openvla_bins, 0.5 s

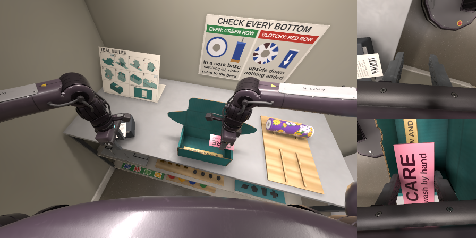R 198 104 614, -1 64 77, 23 -75 62, 54. L -251 102 582, 11 66 75, 3 75 -66, 41. Base. Head 0 54. Camera 705, 0 -58 -82

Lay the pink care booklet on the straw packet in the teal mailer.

78 118 135 128 128 128 119 127 128 128 128 128 128 94 128 128 128 128 128
